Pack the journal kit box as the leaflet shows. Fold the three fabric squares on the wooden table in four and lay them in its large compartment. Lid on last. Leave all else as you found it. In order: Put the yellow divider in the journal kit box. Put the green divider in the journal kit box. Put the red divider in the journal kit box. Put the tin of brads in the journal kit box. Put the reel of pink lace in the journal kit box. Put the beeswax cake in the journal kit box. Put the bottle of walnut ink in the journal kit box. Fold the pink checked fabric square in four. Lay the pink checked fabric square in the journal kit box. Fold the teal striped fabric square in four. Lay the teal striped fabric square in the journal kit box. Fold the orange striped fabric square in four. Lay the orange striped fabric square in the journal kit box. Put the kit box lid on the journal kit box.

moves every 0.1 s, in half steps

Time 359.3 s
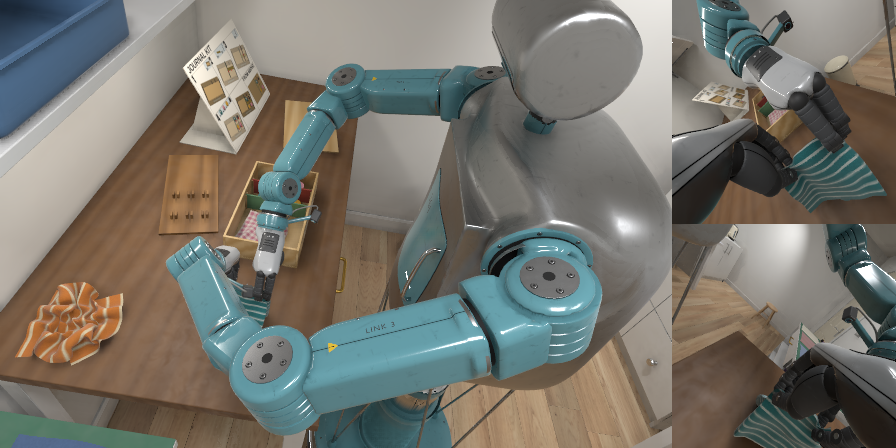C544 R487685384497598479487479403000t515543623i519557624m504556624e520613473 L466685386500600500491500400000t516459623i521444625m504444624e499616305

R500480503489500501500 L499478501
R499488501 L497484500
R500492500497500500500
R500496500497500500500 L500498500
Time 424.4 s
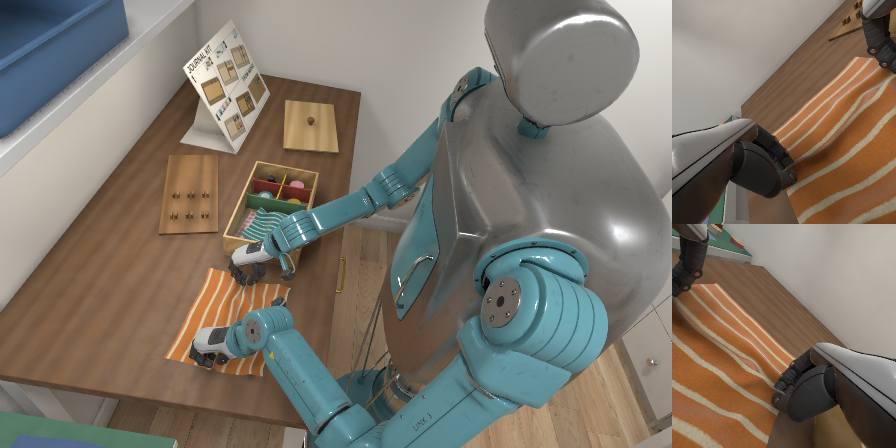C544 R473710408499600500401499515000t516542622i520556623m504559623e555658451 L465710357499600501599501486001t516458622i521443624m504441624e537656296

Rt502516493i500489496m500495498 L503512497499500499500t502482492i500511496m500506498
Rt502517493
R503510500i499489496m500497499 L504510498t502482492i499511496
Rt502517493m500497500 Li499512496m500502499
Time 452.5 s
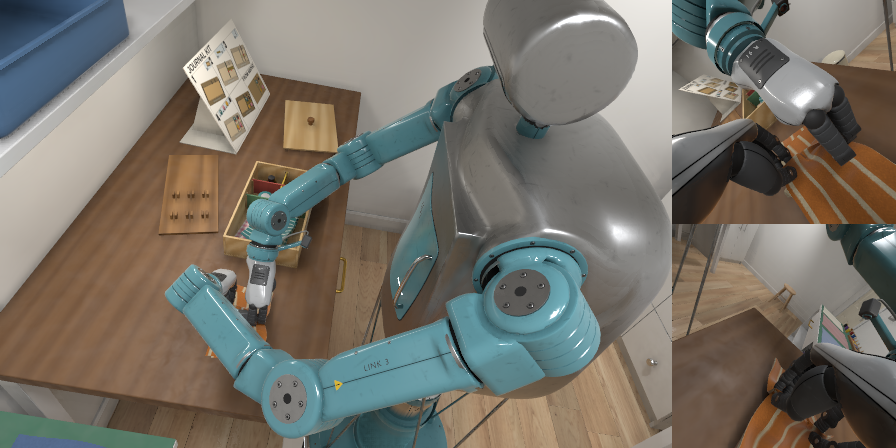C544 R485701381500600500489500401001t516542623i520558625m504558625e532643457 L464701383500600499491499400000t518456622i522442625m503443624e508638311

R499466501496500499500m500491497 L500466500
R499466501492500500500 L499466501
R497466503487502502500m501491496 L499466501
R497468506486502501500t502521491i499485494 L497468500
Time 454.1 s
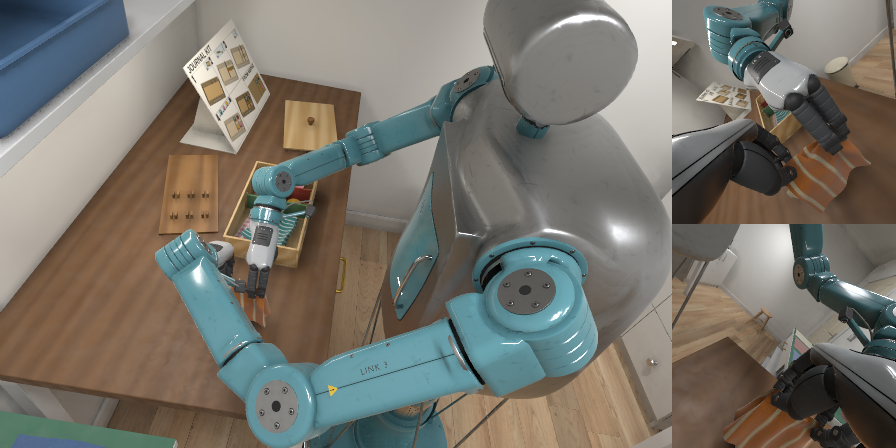C544 R483681382497597475487475404001t516542623i521557625m504558625e536641467 L464681384500600499491499400000t518456622i522442625m503443624e504632306

hold
hold
hold
hold
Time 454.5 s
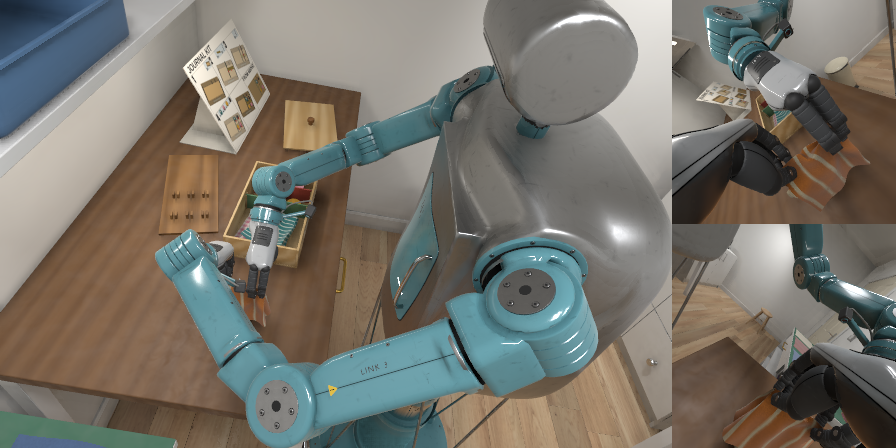C544 R484681382497597475487475404001t516542623i521557625m504558625e536641467 L464681384500600499491499400000t518456622i522442625m503443624e504632306

hold
hold
hold
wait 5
L500502500
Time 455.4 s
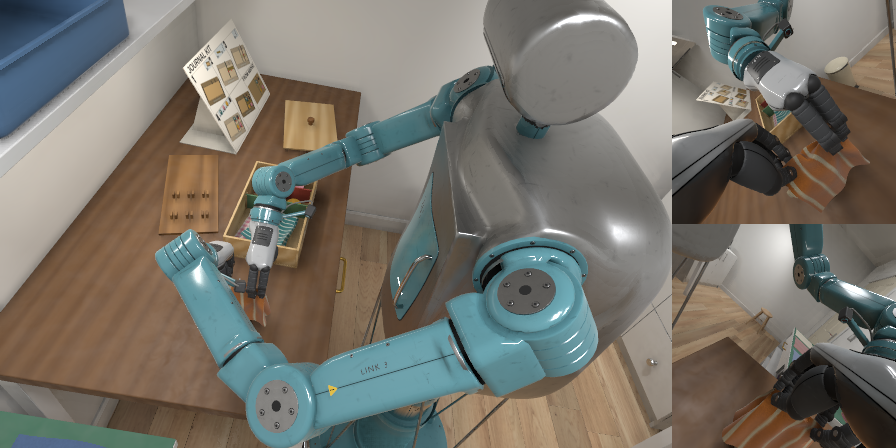C544 R484681382497597475487475404001t516542623i521557625m504558625e536641467 L464681384500600499491499400000t518456622i522442625m503443624e504633306

L500504500500500497500
L500506500500500494500
L499506499501500493500
L499510499500500492500
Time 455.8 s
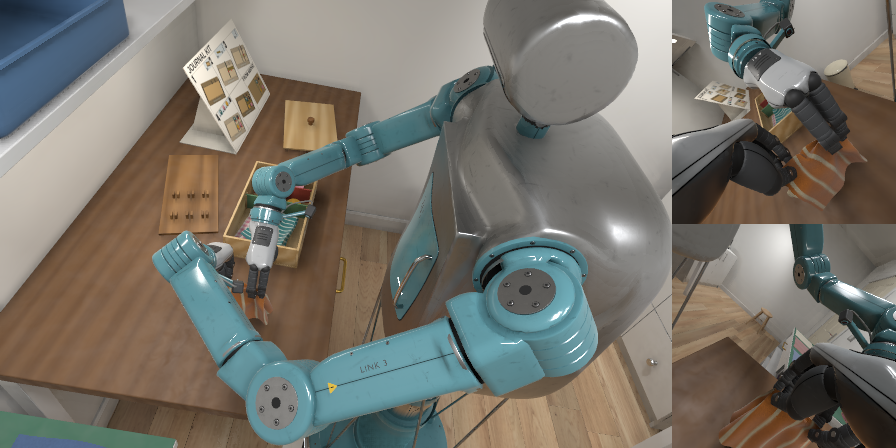C544 R484681382497597475487475404001t516542623i521557625m504558625e536641467 L464682384504600499491499400000t518456622i522442625m503443624e503632307

L501512499499500489500
L501514499499500489500
L500516497499500489500
L499516499499500489500
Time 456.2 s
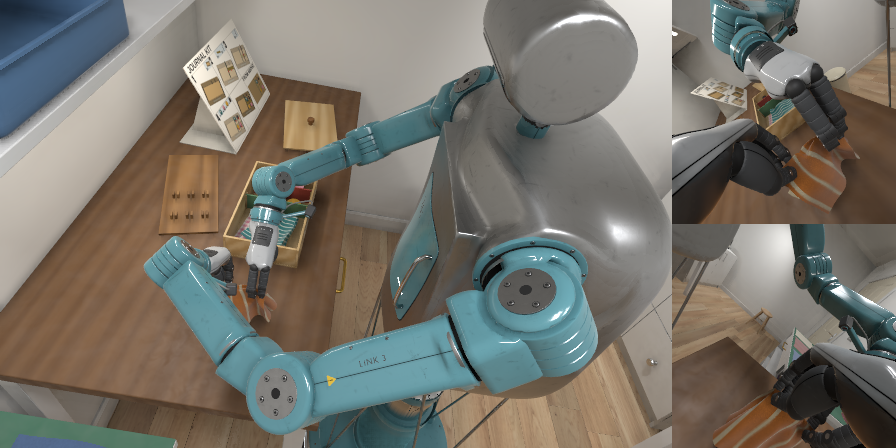C544 R484681382497597475487475404001t516542623i521557625m504558625e536641467 L464685383512599499491500400000t518456622i522442625m503443624e503632310

L500514500499500489500
L501512499499500489500
L501510499500500492500
hold
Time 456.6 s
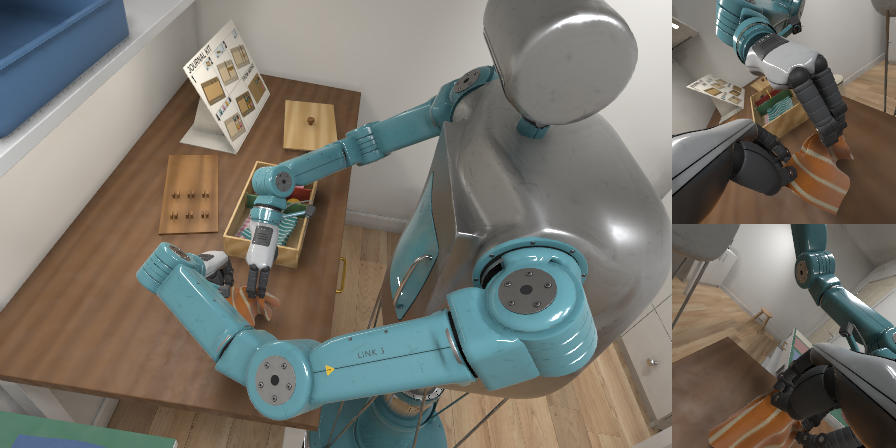C544 R484681382497597475487475404001t516542623i521557625m504558625e536641467 L465687383520598499491500400000t518456622i522442625m503443624e502632314

L499504499500500497500
hold
hold
hold
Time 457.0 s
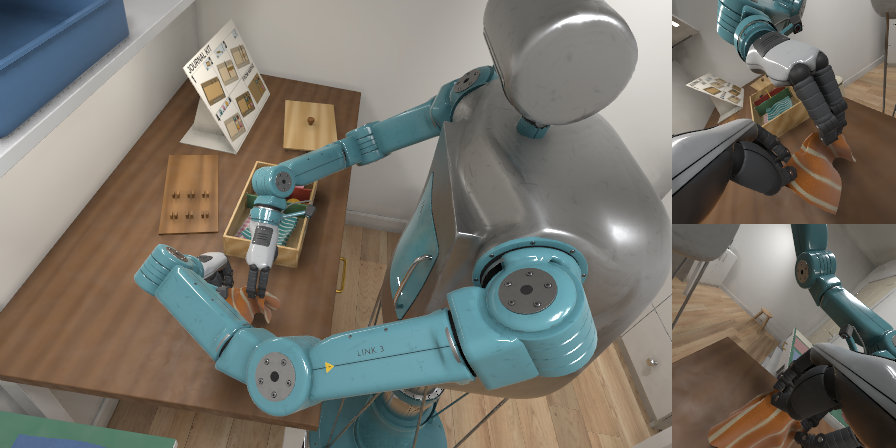C544 R483681382497597475487475404001t516542623i521557625m504558625e536641467 L464688383521598498490500400000t518456622i522442625m503443624e502631315

hold
hold
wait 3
L501502501499500501500t499491496i498508497m501501499
Lt498508501i499496500m501492501
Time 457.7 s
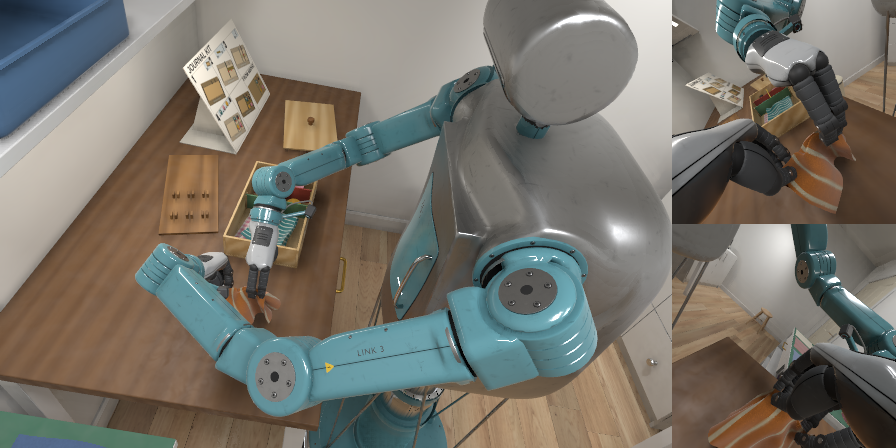C544 R484681382497597475487475404001t516542623i521557625m504558625e536641467 L465688383520598498490500400000t517456622i522442625m504442624e502632315

Lt498520502i499487500m501487501
Lt498523502i500485501m500487501
Lt499516502i500490501
Lt500506500m500497500
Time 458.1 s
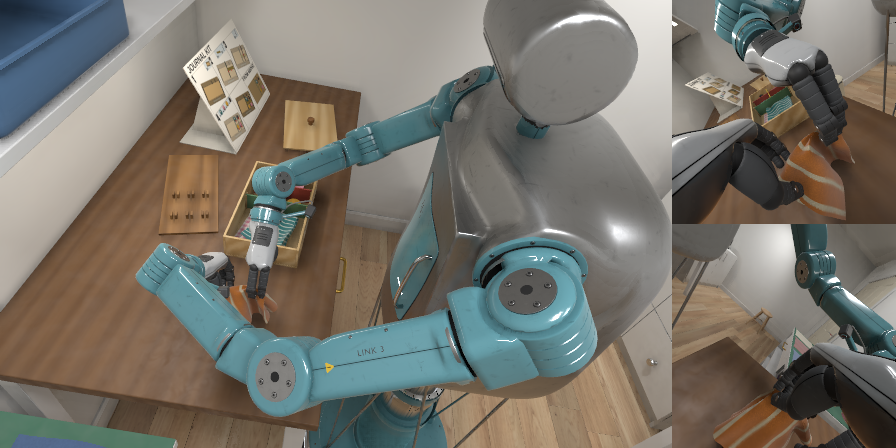C544 R484681382497597475487475404001t516542623i521557625m504558625e536641467 L465688383520598498491500400034t515478624i521429625m504429625e502632315

Lt500501500
hold
hold
hold
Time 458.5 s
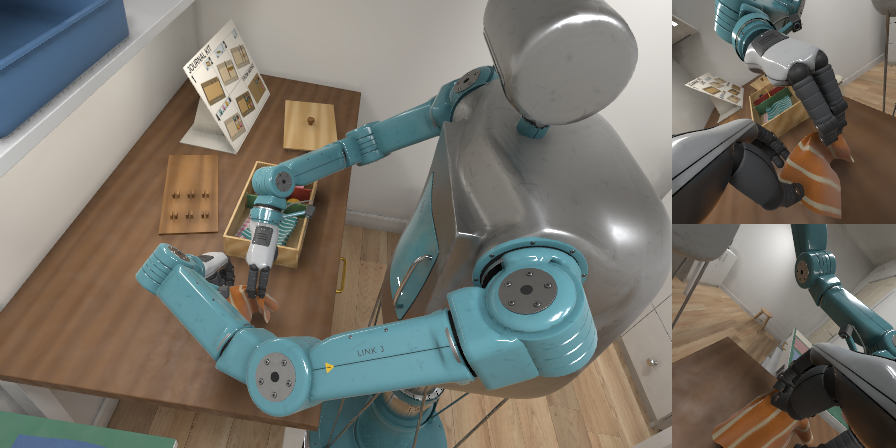C544 R484681382497597475487475404001t516542623i521557625m504558625e536641467 L465688383520598498491500400034t515478624i521429625m504429625e502632315

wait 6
R500498500 L499496499t500505500i500495500m500495500
R500494500 L499494499
R500488500501500499500 L496490499
R499484499504500496500 L496486499500498497500t500502500m500498500
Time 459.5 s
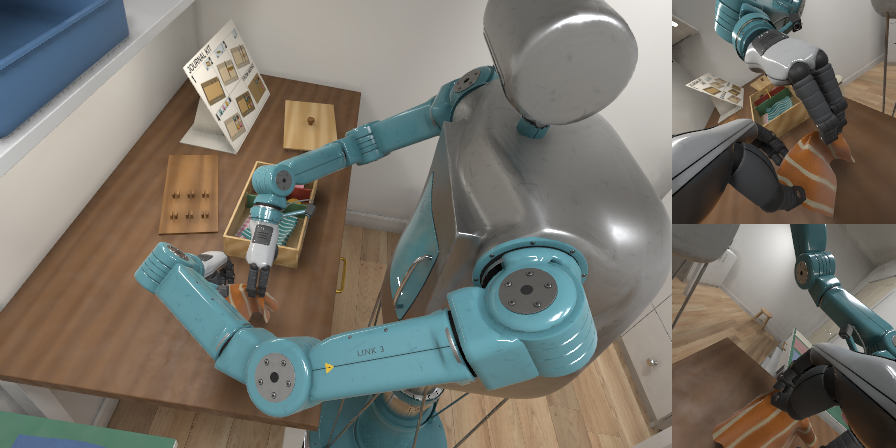C544 R484680382498597475487475404001t516542623i521557625m504558625e536641467 L464687383520598498490500400043t515482624i521424625m504424625e502631315

R499480499505500494500 L493478499
R500476497504498493500 L491474498500498497500
R500472500504498493500 L491472498
R499470499504498493500 L491472498500498497500
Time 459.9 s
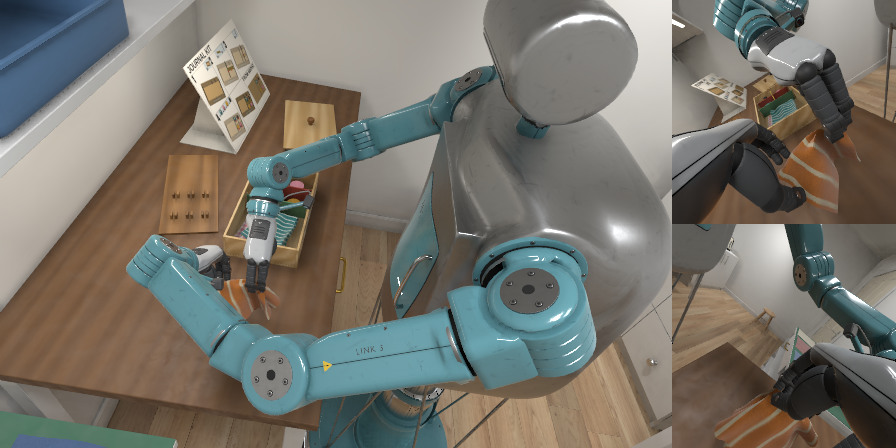C544 R484675382503598478487479403001t516542623i521557625m504558625e532638467 L463682382522597498492500400044t515483624i521424625m504423625e501629314

R499470499504498493500 L491472498500498497500
R499470499505498491500 L491472498500498497500
R499470499507500493500 L491472498500498497500
R499472499505500494500 L491472498500500497500
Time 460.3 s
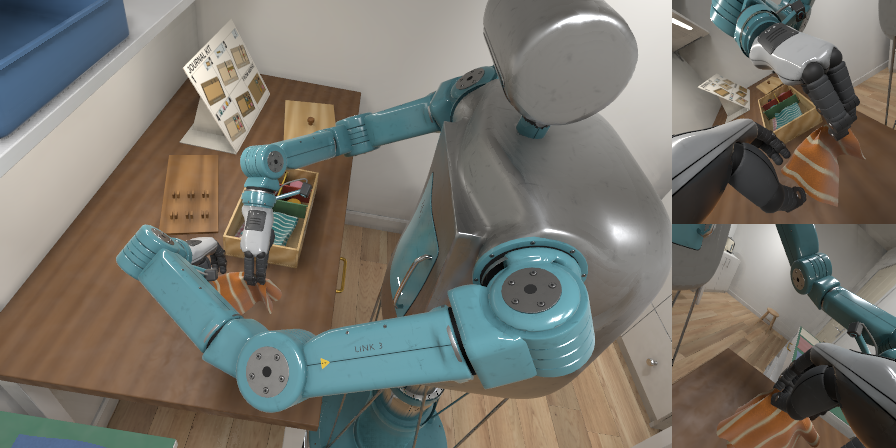C544 R483668382508598482487483402001t516542623i521557625m504558625e528635466 L461676382524597498493500400044t515483624i521424625m504423625e499626314

R499478499503498494500 L493478499500500497500
R500482500501498496500 L494482500
R500488500503500497500 L496488499
R500492500 L497492500
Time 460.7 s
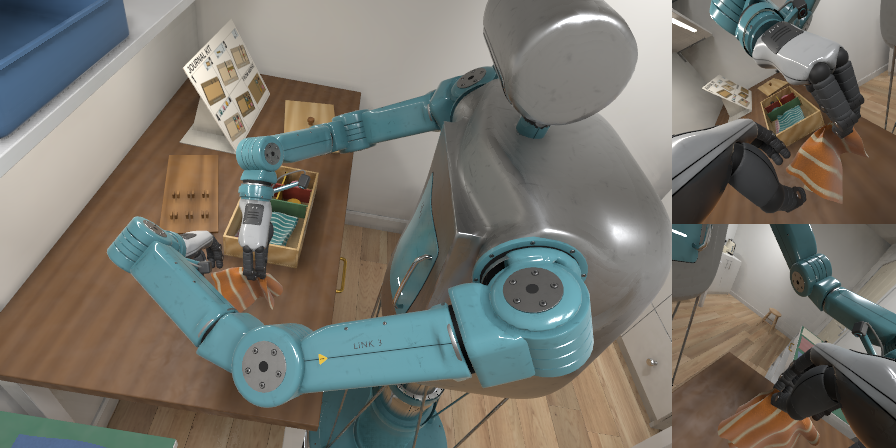C544 R484664382511598484487486402001t516542623i521557625m504558625e526633465 L460672382525597498493500400044t515483624i521424625m504423625e498624315

Rm500491496
hold
hold
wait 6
L501500499500500497500t500506500i500494500m500495500
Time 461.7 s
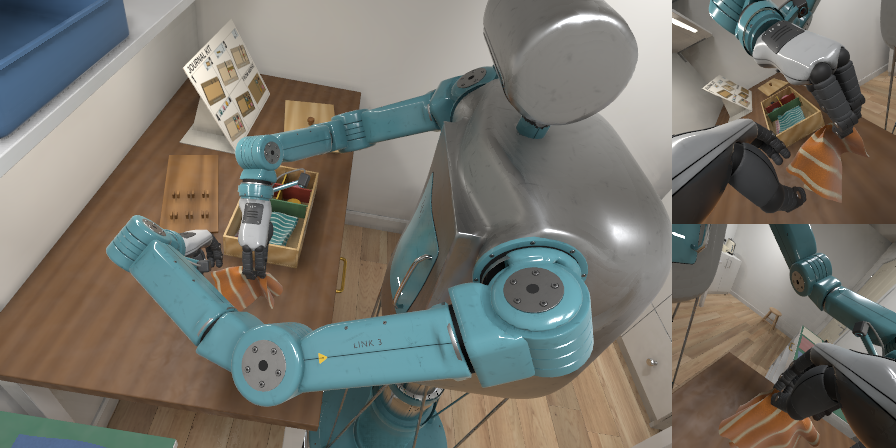C544 R483664382512598484487486402001t516542623i521557625m504558625e526633465 L459671382525597498493500400044t515483624i521424625m504423625e498624315

L504502498500500494500t500509500i500491500m500492500
L504504498500500492500
L507506498499502489500m500496500
L510510495499504486500
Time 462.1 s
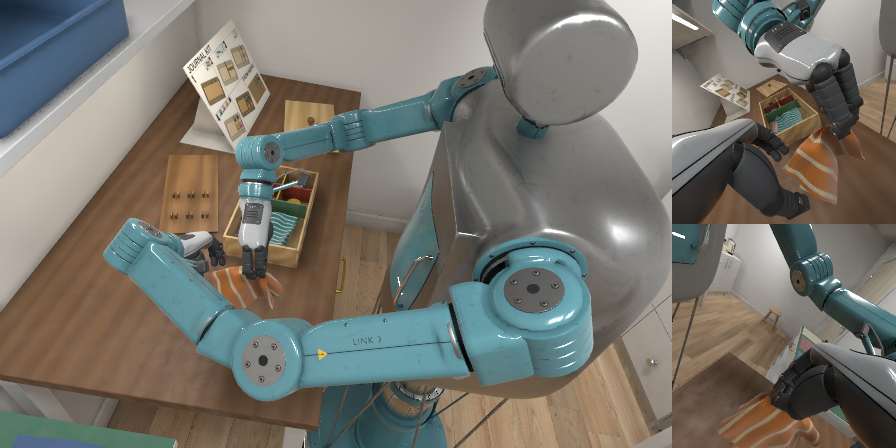C544 R483664382512598485487486402001t516542623i521557625m504558625e526633465 L461672381531595498493500400061t515491624i521415626m504415625e497624317

L511512494498504485500
L513514495499502489500
L514514496500500494500
L514516496498500496500
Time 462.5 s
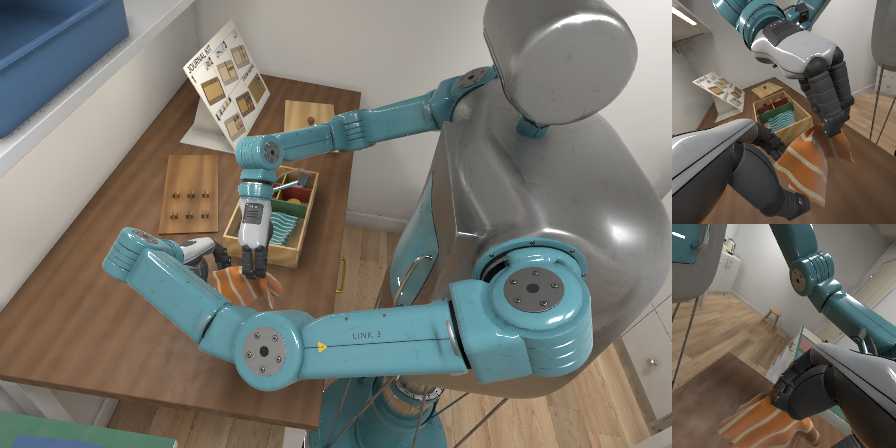C544 R483664382512598484487486402001t516542623i521557625m504558625e526633465 L464675380539592497491500400061t515491624i521415625m504415625e498624319

L513518498498500496500
L513518498501500496500
L513516498501500496500
L510514498
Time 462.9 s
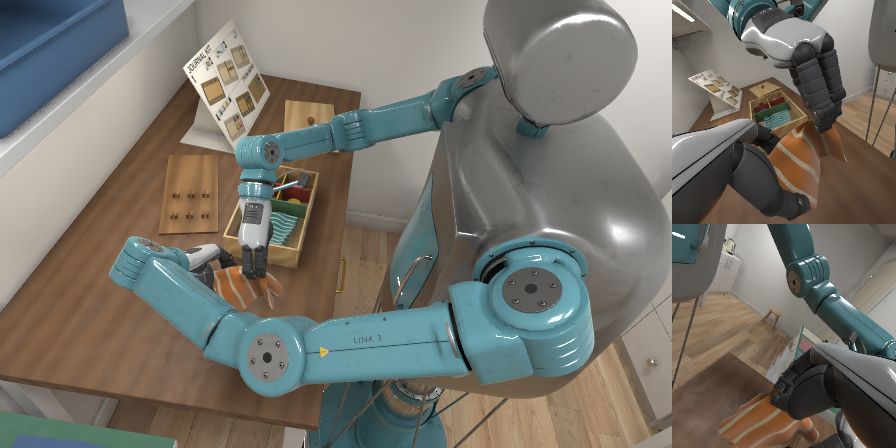C544 R483664382512598484487486402001t516542623i521557625m504558625e526633465 L467678380542591497491500400061t515492624i521415625m504415625e499626319

L507512498
L504506498499500499500
L503504500
hold
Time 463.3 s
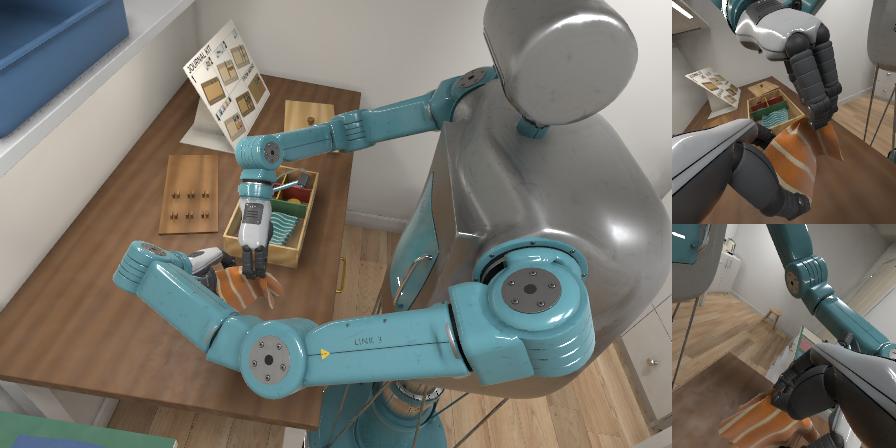C544 R483664382512598484487486402001t516542623i521557625m504558625e526633465 L468680380543590496491500400061t515492624i521415625m504415625e500627319

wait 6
Lt500497500i500501500
Lt501492500i500504500m500502500
Lt500498500i500502500
Lt500495500i500503500m500502500
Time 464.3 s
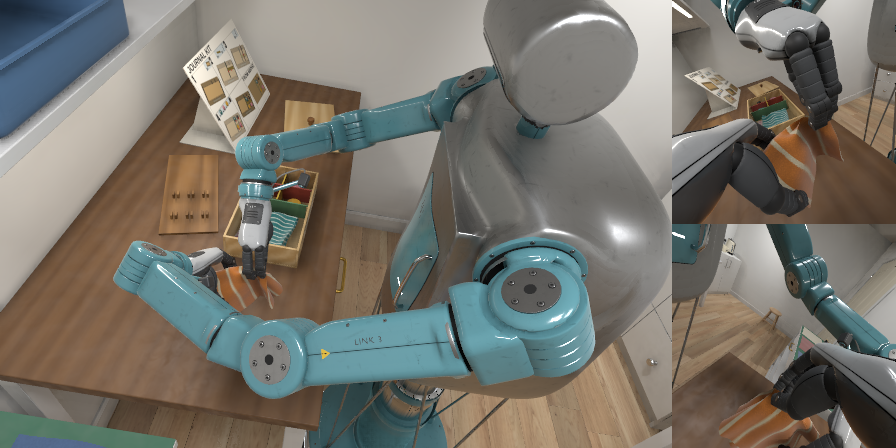C544 R483664382512598484487486402001t516542623i521557625m504558625e526633465 L468680380543590496491500400055t515487624i521417626m504416625e500627319

Lt500488499i500508500m500505500
Lt501478497i499514499m500508499
Lt502476495i499516497m500510498
Lt501486497i500511498m500509499
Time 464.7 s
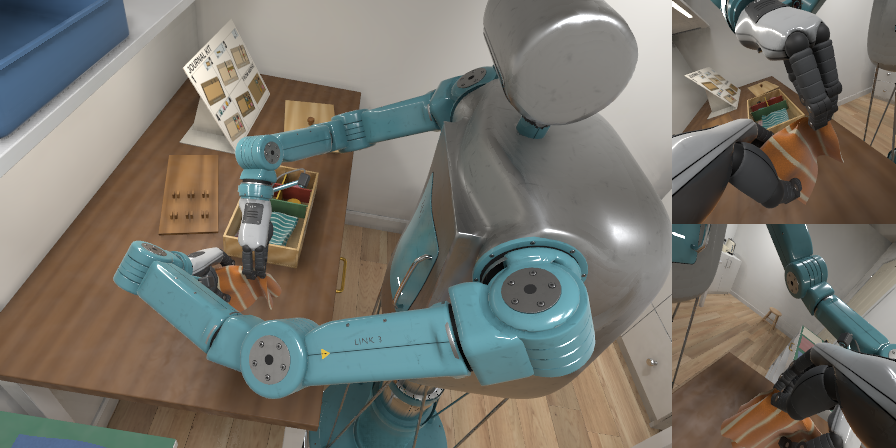C544 R483664382512598484487486402001t516542623i521557625m504558625e526633465 L468680380543590496491500400025t516468622i521431624m504424624e500627319

Lt500496499i500504499m500505500
Lt499509502i500496501m500500501
Lt499517504i500490502m500496501
Lt499518503i500490502m500495501
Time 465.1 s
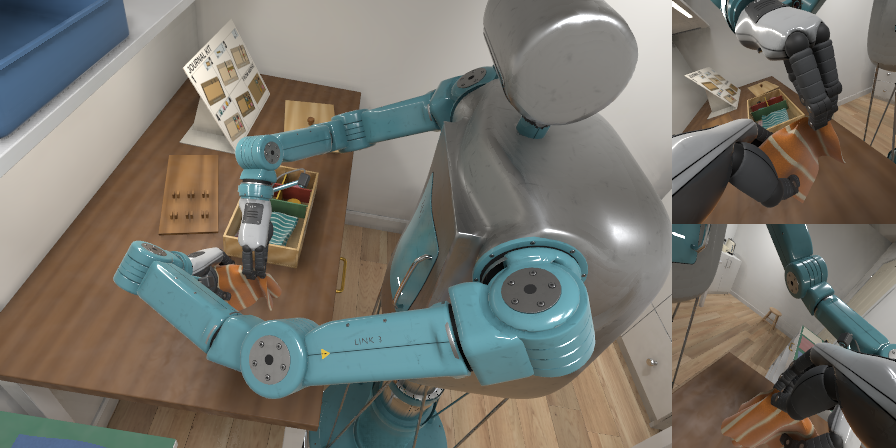C544 R483664382512598484487486402001t516542623i521557625m504558625e526633465 L468680380543590496491500400027t516471623i521430624m504427625e500627319

hold
hold
hold
hold
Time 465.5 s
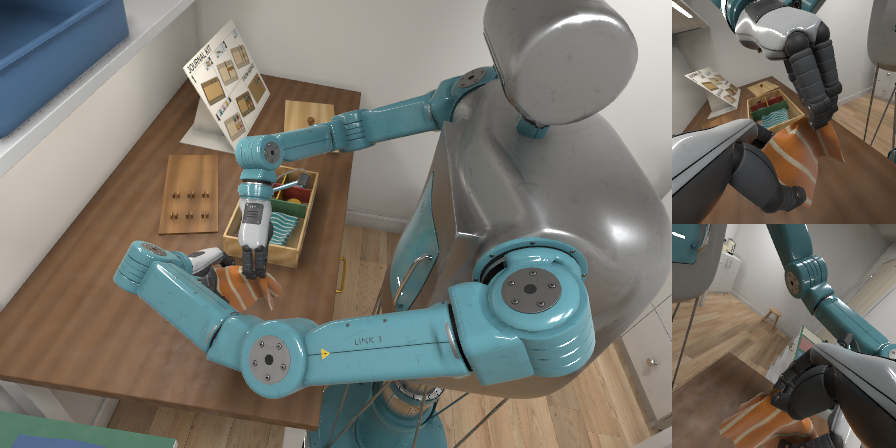C544 R483664382512598484487486402001t516542623i521557625m504558625e526633465 L468680380543590496491500400043t515482624i521424626m504424625e500627319

Lt500497500i500502500
Lt501491499i500506499m500502499
Lt500497500i500502500m500501500
Lt500492499i500505499m500504500
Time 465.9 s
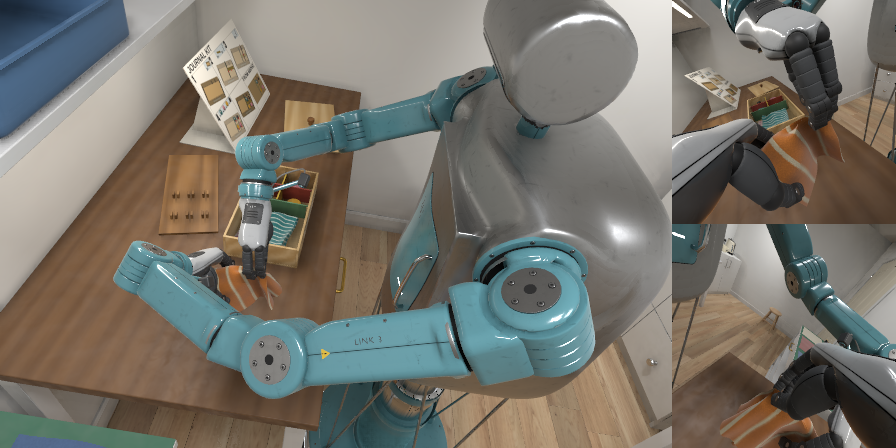C544 R483664382512598484487486402001t516542623i521557625m504558625e526633465 L468680380543590496491500400035t516477624i521428625m504425625e500627319

Lt500489498i500508499m500505500
Lt500491499i500506499
Lt501487497i500509498m500506499
Lt501492498i500506499m500505499
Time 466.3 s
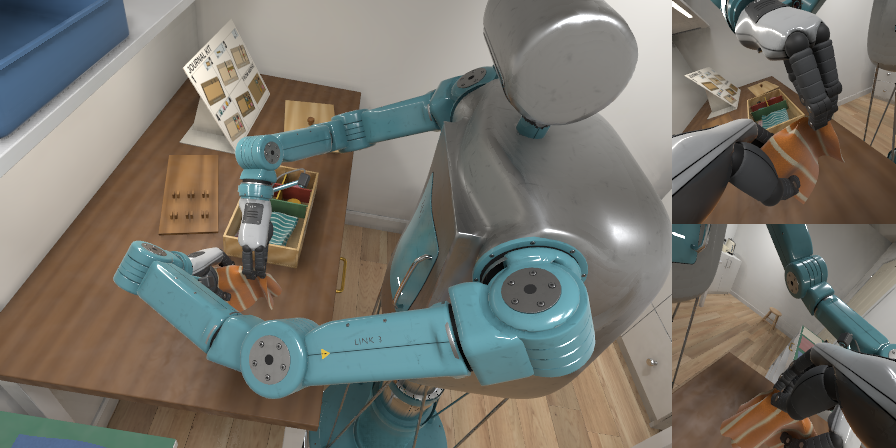C544 R483664382512598484487486402001t516542623i521557625m504558625e526633465 L468680380543590496491500400018t516467622i521435624m504430625e500627319

Lt501489497i500509498m500507499
Lt500494498i500505499
Lt501489497i500508498m500506499
Lt501492498m500505499
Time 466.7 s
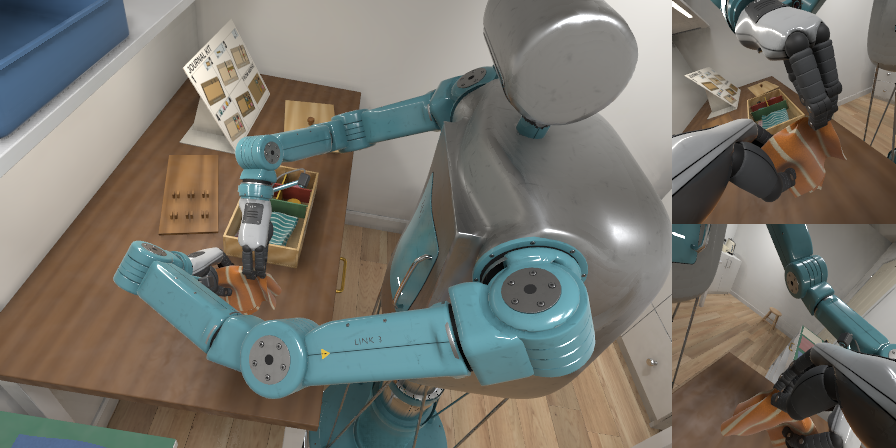C544 R483664382512598484487486402001t516542623i521557625m504558625e526633465 L468680380543590496491500400002t516458620i521443623m504438623e500627319

Lt501489496i500509497m500505498
Lt501488496i499510497m500505499
Lt501487495i499511496m500505499
Li499512496m500506499
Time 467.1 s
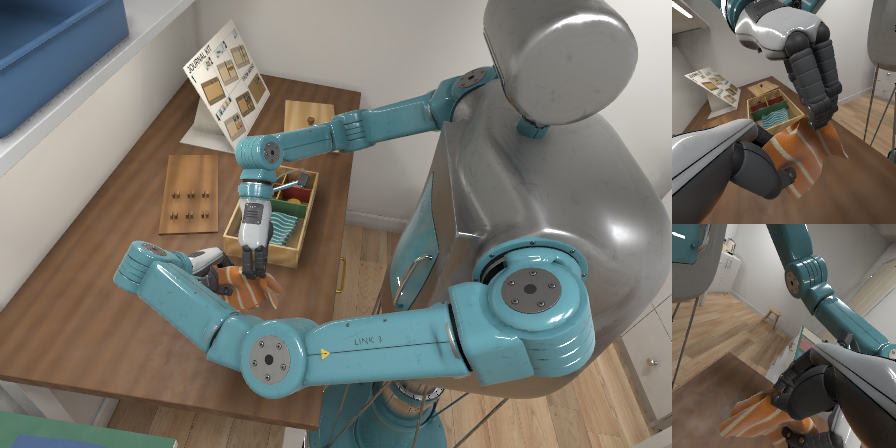C544 R483664382512598484487486402001t516542623i521557625m504558625e526633465 L468680380543590496491500400000t517457621i520442624m504441624e500627319

Lt501486494i500513495m500506498
Lt501485494i500514495
Lm500506498
Li499514495
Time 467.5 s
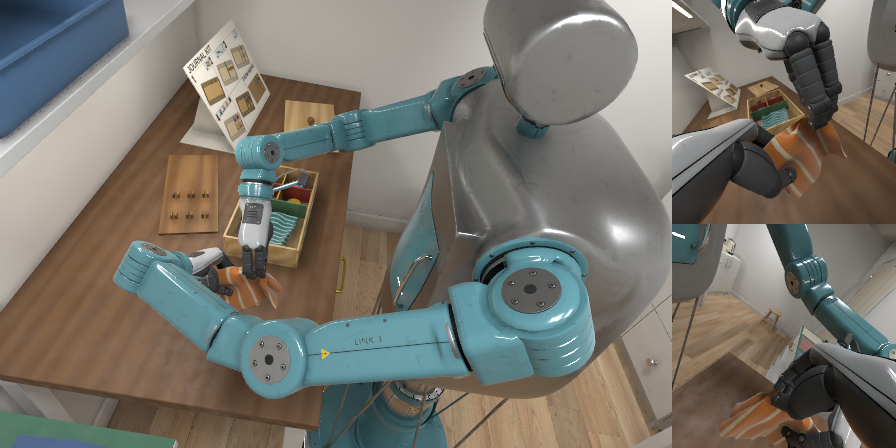C544 R483664382512598484487486402001t516542623i521557625m504558625e526633465 L468680380543590496491500400000t517457622i522442624m504442624e500627319

Lt501484493i498515495m501507498
hold
Lt501482492i499515494
Li500516493m500507497
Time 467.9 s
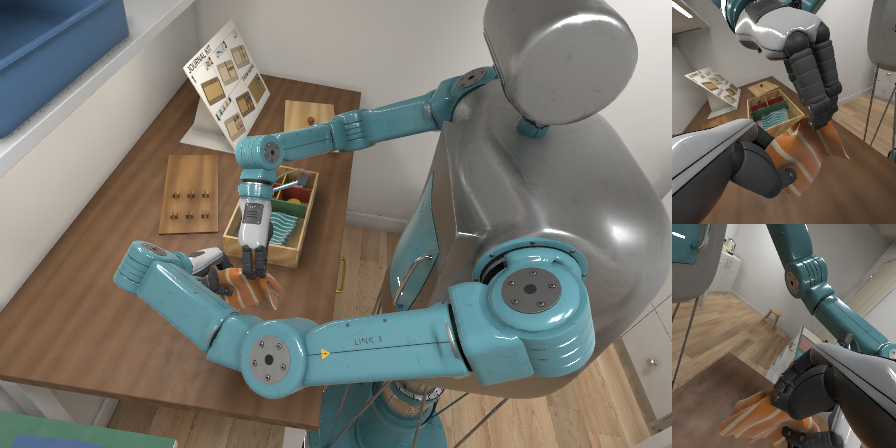C544 R483664382512598484487486402001t516542623i521557625m504558625e526633465 L468680380543590496491500400000t517458622i520443625m505443624e500627319

hold
hold
R500502500 L500500500501500501500
R500504500499500501500 L499500501502500504500e497498492
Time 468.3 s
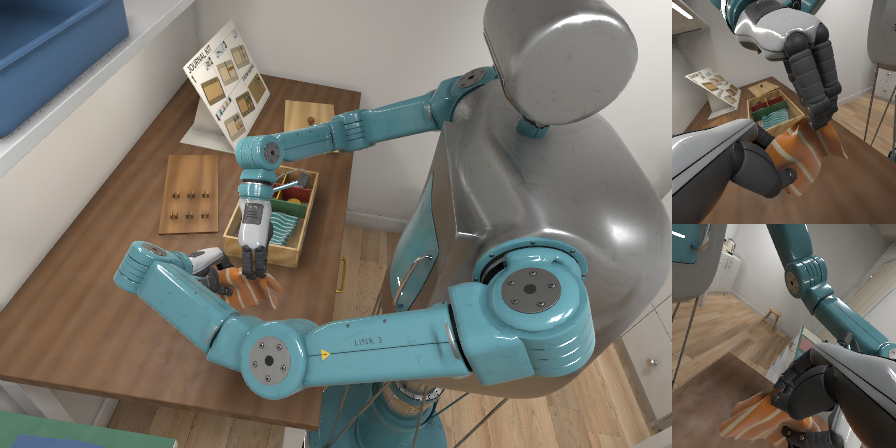C544 R483664382511598484487486402001t516542623i521557625m504558625e526633465 L468680380542591497491500400000t517458622i521443625m504443624e500627318

R500508500 L496500502502500507500
R500512500499500504500 L494500503501500511500
R503516500499502507500 L496502504501500514500
R503520500498502509500 L493502505501500517500
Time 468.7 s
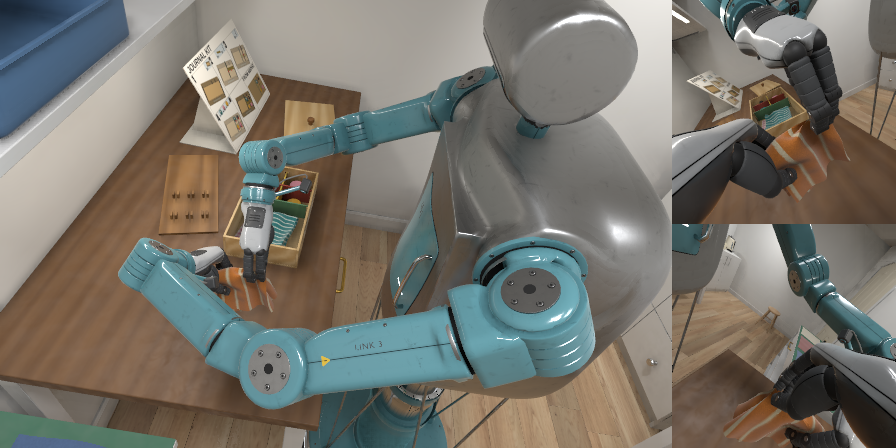C544 R484667382507598483487484402001t516542623i521557625m504558625e527634466 L466681381534594497491500400000t517458622i521443625m504443624e500628315

R501522501496502507500 L492502506501502520500
R501522501496502507500 L490502508501502520500
R501522501498502509500 L490502508502500518500
R503520500498500509500 L492502506502500518500
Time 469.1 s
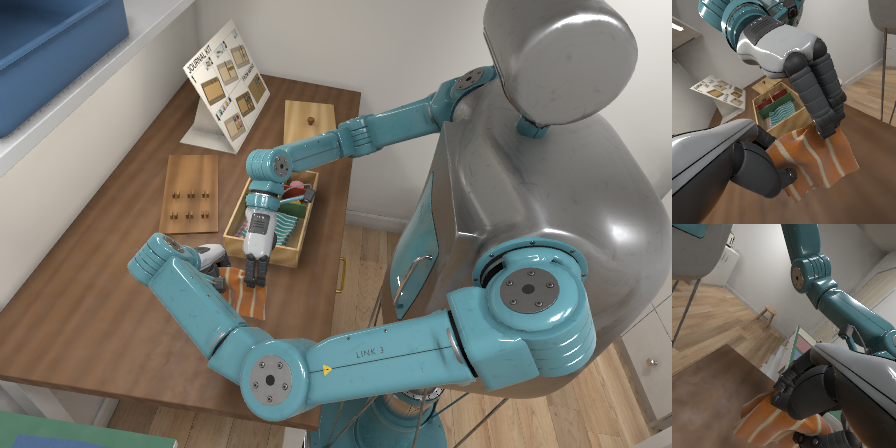C544 R484672382502598481487481403001t516542623i521557625m504558625e531637467 L464681382520598498490500400000t517458622i521443625m504443624e501629312

R501518499498500509500 L493502505502500518500
R500514500497502506500 L494500503502500513500
R500510500 L497502503500500508500
R500506500499500501500 L497502503500500506500
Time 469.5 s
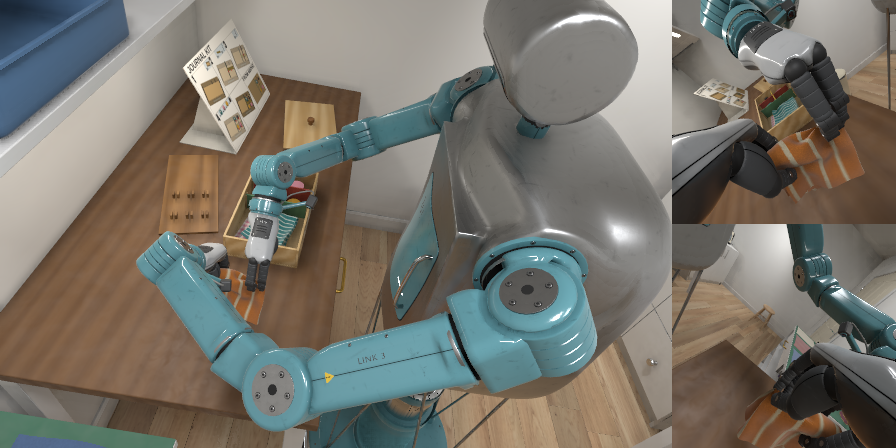C544 R483674382498598480487479403001t516542623i521557625m504558625e533638467 L462682383511599499490500400000t517458622i521443625m504443624e502630310

L499500501
hold
hold
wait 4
R500502500 L500502500
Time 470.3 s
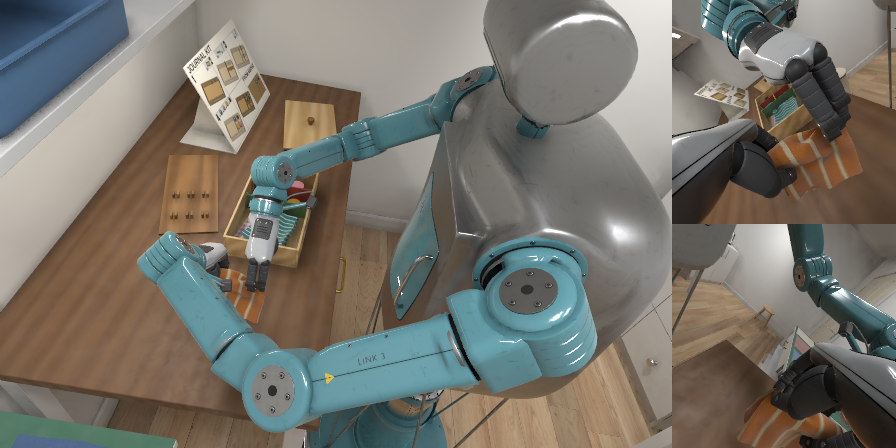C544 R484675382498598479487479403001t516542623i521557625m504558625e533639467 L462681383511599499490500400000t517458622i521443625m504443624e502631310

R501504501499500501500 L501504499
R504506501 L504508498
R504508501497500500500 L506512500
R506510500496500502500 L508516500
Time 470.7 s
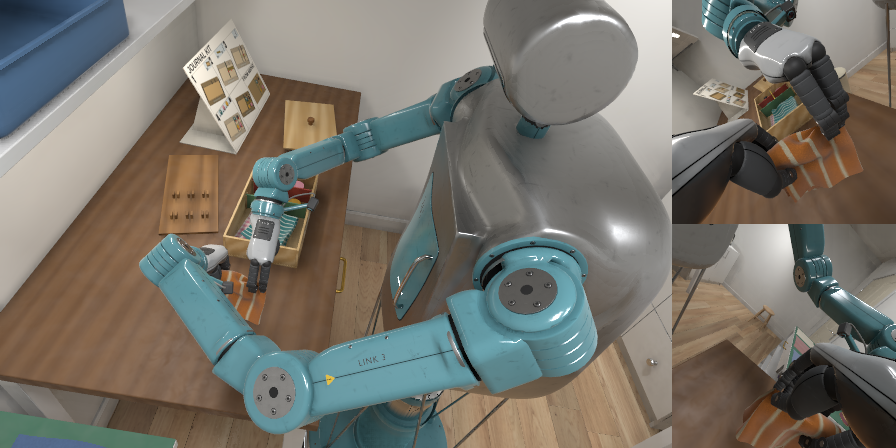C544 R484676382497598478487478403001t516542623i521557625m504558625e534639468 L463683383510599499490500400000t517458622i521443625m504443624e502631310

R506512500496500502500 L510518498
R507512501496500502500 L508518497
R504510501 L507514498
R504506501497500500500 L504510498
